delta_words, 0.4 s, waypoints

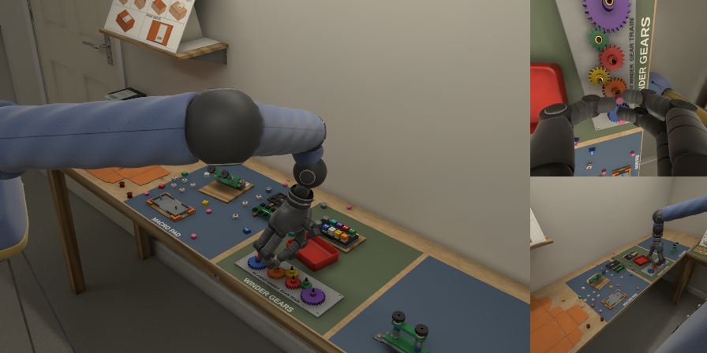R 35 853 1099, -28 96 -2, -77 -23 -59, 3, tips 0 -15 158, 15 13 160, -15 8 159. Base. Camera 1699, 1 49 87, 100 -1 0

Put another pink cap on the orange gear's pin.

R right 2 down 5 away 1 close 2t500501499i500498499m500501500 B500500500
